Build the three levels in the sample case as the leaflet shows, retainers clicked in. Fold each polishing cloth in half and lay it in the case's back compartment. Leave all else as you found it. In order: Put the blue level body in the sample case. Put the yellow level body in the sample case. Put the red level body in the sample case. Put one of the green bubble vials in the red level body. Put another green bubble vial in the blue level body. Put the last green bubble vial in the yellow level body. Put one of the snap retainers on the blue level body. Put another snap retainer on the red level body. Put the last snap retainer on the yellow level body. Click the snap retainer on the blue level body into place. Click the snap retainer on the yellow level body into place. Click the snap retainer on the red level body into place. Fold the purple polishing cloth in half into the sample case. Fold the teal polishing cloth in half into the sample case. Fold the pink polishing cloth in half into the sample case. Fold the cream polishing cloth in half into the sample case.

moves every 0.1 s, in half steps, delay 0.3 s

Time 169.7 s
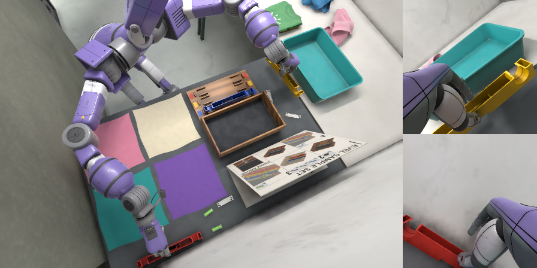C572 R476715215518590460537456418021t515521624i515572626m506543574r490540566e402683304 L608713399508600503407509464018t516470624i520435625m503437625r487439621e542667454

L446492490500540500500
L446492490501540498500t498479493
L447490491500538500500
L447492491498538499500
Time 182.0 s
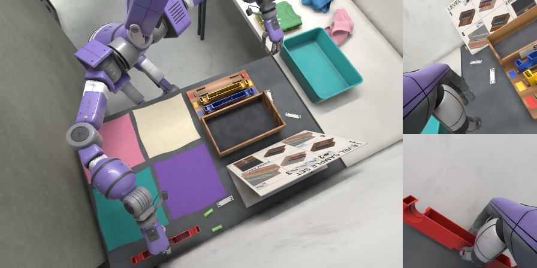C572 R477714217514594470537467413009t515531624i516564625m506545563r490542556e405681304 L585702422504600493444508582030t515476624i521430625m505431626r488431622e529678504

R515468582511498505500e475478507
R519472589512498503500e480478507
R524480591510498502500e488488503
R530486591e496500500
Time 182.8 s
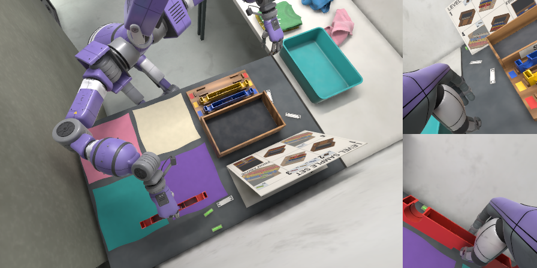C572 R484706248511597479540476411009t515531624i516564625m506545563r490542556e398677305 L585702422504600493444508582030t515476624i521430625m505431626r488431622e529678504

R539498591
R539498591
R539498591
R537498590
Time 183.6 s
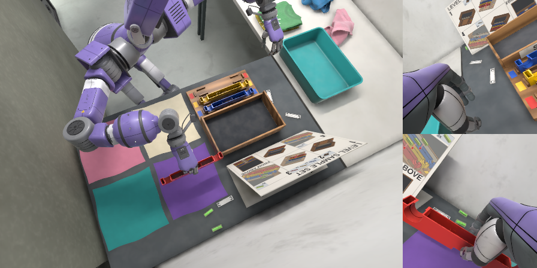C572 R501705288511597479540476411009t515531624i516564625m506545563r490542556e411672305 L585702422505600493444508582030t515476624i521430625m505431626r488431622e529678504

R539498591
R538498588t504524491r500501499
R536498589
R536500589
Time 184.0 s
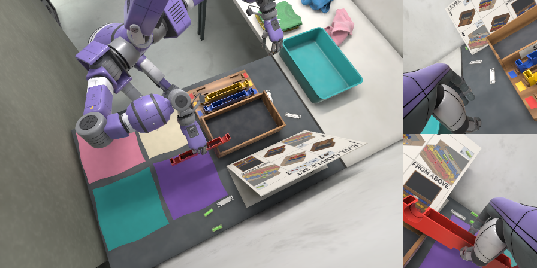C572 R509704307511597479540477411009t515531624i516564625m506545563r490542556e424667308 L585702422505600493444508582030t515476624i521430625m505431626r488431622e529678504

R535500591e570472539
R533502590e568470544
R532504592e569478547
R531506594e572488550
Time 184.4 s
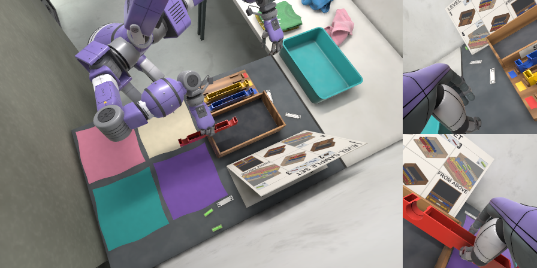C572 R516704325511597479540477411009t516531624i516564625m506545563r490543555e439663314 L585702422505600493444508582030t515476624i521430625m505431626r488431622e529678504

R532504592502500501500e568490553
R532504592
R531506594
R530506593
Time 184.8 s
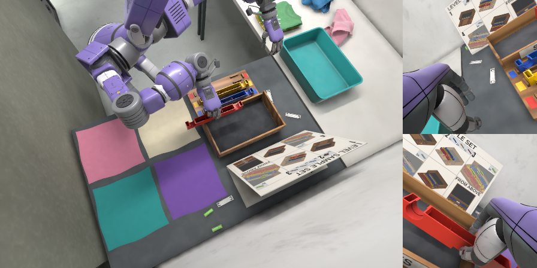C572 R522705342511597479540477411009t516531624i516564625m506545563r490543555e449660322 L585702422505600493444508582030t515476624i521430625m505431626r488431622e529678504

R525508594
R519510593e549492573
R511514596e543492573
R504518593
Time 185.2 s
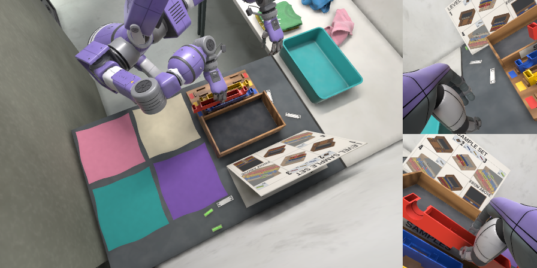C572 R529706363510597480540477411009t516531624i516564625m506545563r490543555e466659338 L585702422505600493444508582030t515476624i521430625m505431626r488431622e529678504

R500522591
R499530574
R499540552
R502542527
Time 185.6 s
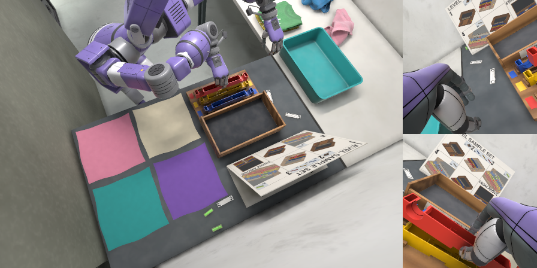C572 R530710383510597480540477411009t516531624i516564625m506545563r490543555e475659353 L585702422505600493444508582030t515476624i521430625m505431626r488431622e529678504

R502534512
R501520503
hold
hold
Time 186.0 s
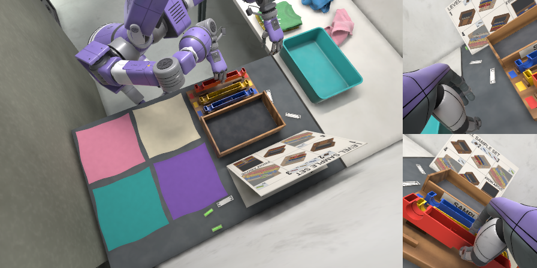C572 R531717390510597480540477411009t516531624i516564625m506545563r490543555e479663359 L585702422505600493444508582030t515476624i521430625m505431626r488431622e529678504

hold
R500502500499498502500
R500506500499496502500
R497510501499494502500
R498508499
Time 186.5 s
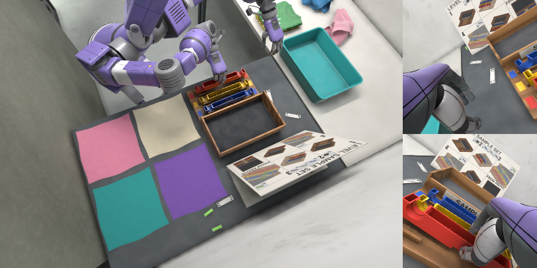C572 R531719390510597480540477411009t516531624i516564625m506545563r490543555e479664359 L585702422505600493444508582030t515476624i521430625m505431626r488431622e529678504

R500504500497498501500t501524491
hold
hold
hold
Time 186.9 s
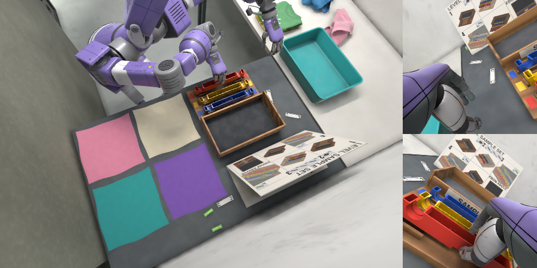C572 R530720390510597480543477413009t516531624i516564625m506545563r490543555e479665358 L585702422505600493444508582030t515476624i521430625m505431626r488431622e529678504

R500502500
R500502500501502498500
R500504500
hold
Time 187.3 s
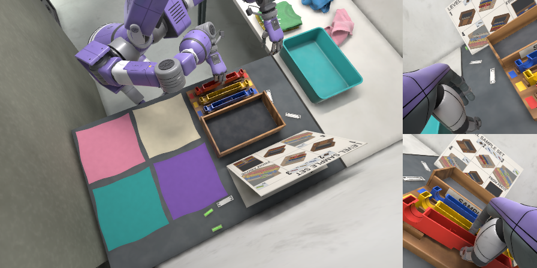C572 R530720390510597479543477413009t515531624i516564625m506545563r490543555e479665359 L585702422505600493444508582030t515476624i521430625m505431626r488431622e529678504

R500504500
R500504500501502498500
R500504500
R500504500
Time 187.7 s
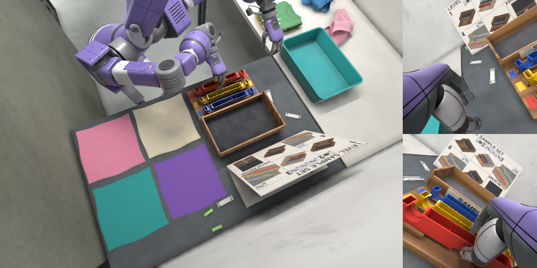C572 R530721390510597479542477412009t515531624i516564625m506545563r490543555e479665358 L585702422505600493444508582030t515476624i521430625m505431626r488431622e529678504

R500506500
R500508500t504523491
R500512500
R500514500
R500516500
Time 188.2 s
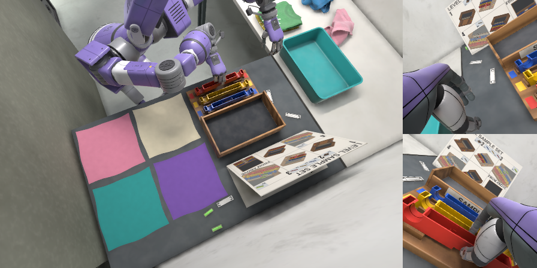C572 R530721390511597479541476412009t515531624i516564625m506545563r490543555e479665359 L585702422505600493444509582030t515476624i521430625m505431626r488431622e529678504

R500516500
R501516498
R501518498
hold
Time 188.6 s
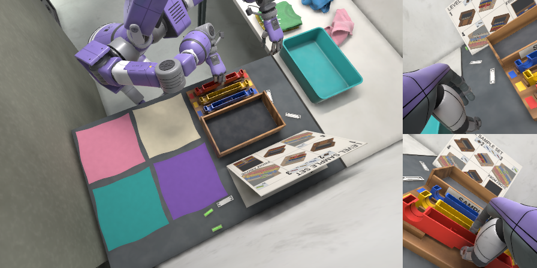C572 R530722390511597479541476412008t515532623i516565625m506545563r490543555e479666359 L585702422505600493444509582030t515476624i521430625m505431626r488431622e529678504

hold
Rt504520493
hold
R502514496
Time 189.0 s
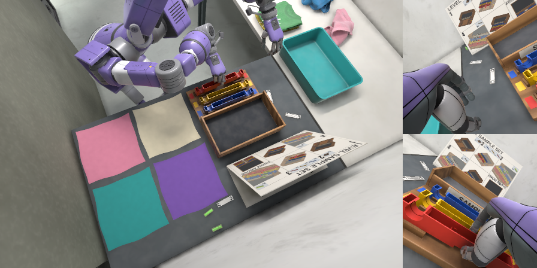C572 R530722391512597479541476412008t515533623i516565625m506545563r490543555e479666359 L585702422505600493444509582030t515476624i521430625m505431626r488431622e529678504

R502508496
R502502496
R501498498
R501492498500502500500
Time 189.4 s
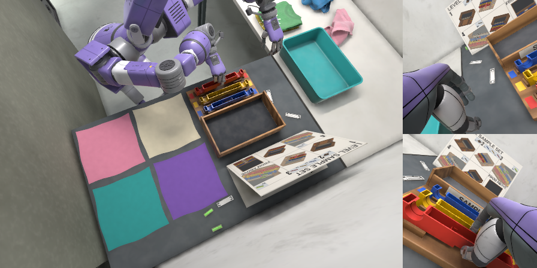C572 R530722391511597479541476412008t515532623i516565625m506545563r490543555e479666359 L585702422505600493444509582030t515476624i521430625m505431626r488431622e529678504

hold
R500496500500504500500
hold
hold
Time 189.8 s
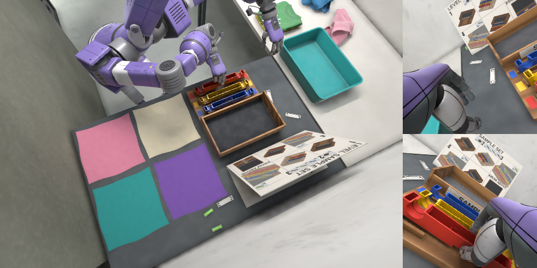C572 R530721390511597479541477412008t517531623i516565625m506545563r490543555e479665359 L585702422504600493444508582030t515476624i521430625m505431626r488431622e529678504

R500500500500502500500
Rt501522492
hold
hold
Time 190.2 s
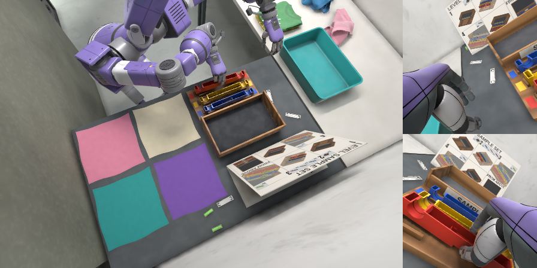C572 R530721390510597479539477411008t517531623i516564625m506545563r490543555e479665359 L585702422505600493444509582030t515476624i521430625m505431626r488431622e529678504

R500502500503500503500
R500504500507500505500
R500504500507500505500
R500504500507500503500
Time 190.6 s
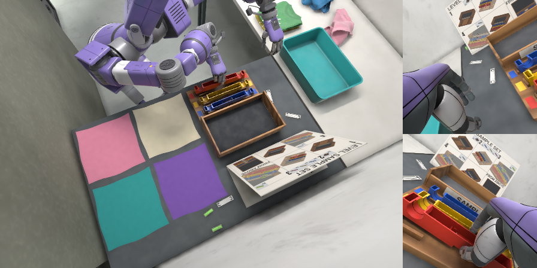C572 R530721390510597479539477411008t516531623i516565625m506545563r490543555e479665359 L585702422505600493444508582030t515476624i521430625m505431626r488431622e529678504

R500504500504498502500
hold
R500504500500496500500
R500504500500496500500
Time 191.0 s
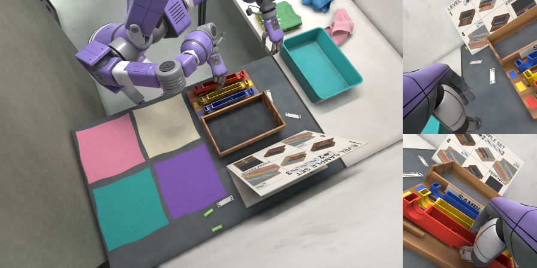C572 R530722390507598484539482410008t516532623i516565625m506545563r490543555e479666357 L585702422505600493444509582030t515476624i521430625m505431626r488431622e529678504

R500504500500496500500
R500504500500496500500
R500504500500496500500
R500504500500496500500
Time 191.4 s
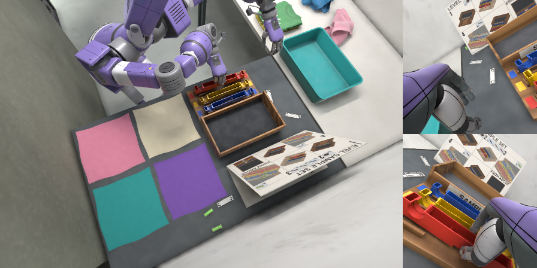C572 R530722390508598484541482411008t516532623i515565625m506545563r490543555e479666357 L585702422505600493444509582030t515476624i521430625m505431626r488431622e529678504

R500504500500496500500
R500504500500496500500
R500504500499496502500
Rt500521492i504477491
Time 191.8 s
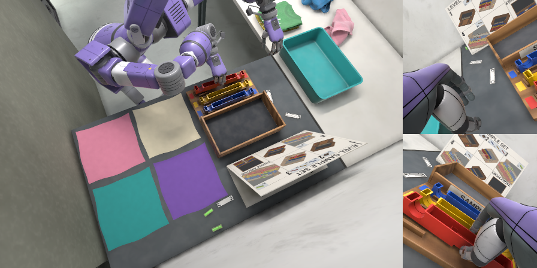C572 R530722390508598484543482412008t517532623i515565625m506545563r490543555e479666356 L585702422505600493444509582030t515476624i521430625m505431626r488431622e529678504

R500504500500498500500
hold
hold
R500504500500498500500
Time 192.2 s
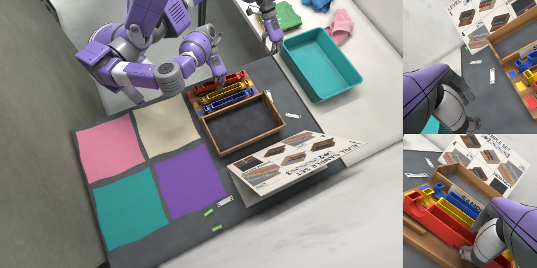C572 R530722390508598484545482412008t517532623i515565625m506545563r490543555e478666356 L585702422505600493444509582030t515476624i521430625m505431626r488431622e529678504

R500504500500496500500
hold
R500504500500496500500
hold
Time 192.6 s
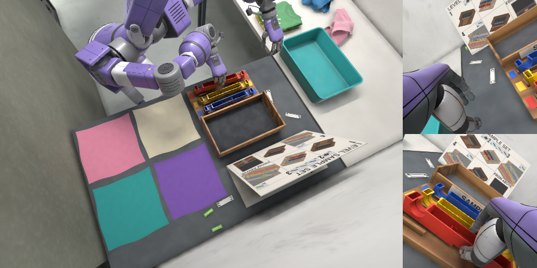C572 R530722390509598484546482413008t517532623i516565625m506545563r490543555e478666355 L585702422505600493444509582030t515476624i521430625m505431626r488431622e529678504

R501504503499496502500t498521493
R501504503499496502500
R500504500
R501502498500496500500
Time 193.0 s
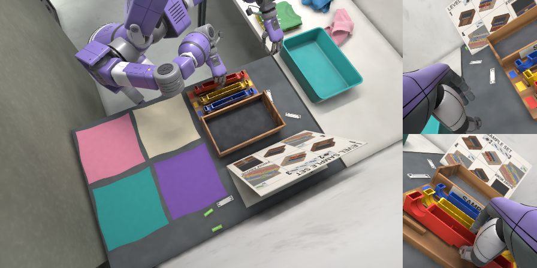C572 R530722390509598485547482414008t518532623i516564625m506545563r490543555e478665355 L585702422505600493444509582030t515476624i521430625m505431626r488431622e529678504

hold
hold
R500502500
R500504500
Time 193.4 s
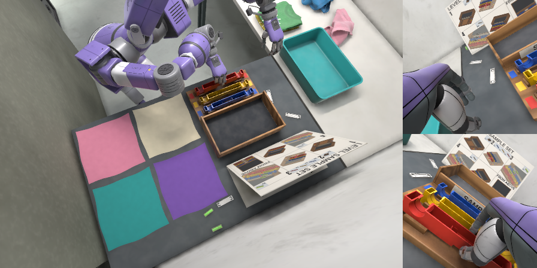C572 R530722390509598485549482415009t517531624i516564625m506545563r490543555e478666355 L585702422505600493444508582030t515476624i521430625m505431626r488431622e529678504

R500506500
R500506500
R500506500
R500506500
